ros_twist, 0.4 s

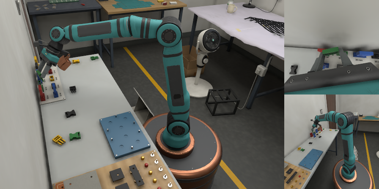R 580 -568 980, 62 -9 -78, -15 -99 0, 46. Base. Camera 1007 482 1632, -61 -51 -60, -66 75 4

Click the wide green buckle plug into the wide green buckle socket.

twist: {linear: {x: -0.002, y: -0.051, z: -0.056}, angular: {x: -0.03, y: -0.15, z: -0.36}}
gripper: {position: 0.036}
cmd_vel: {linear: {x: 0.000, y: 0.000}, angular: {z: 0.000}}
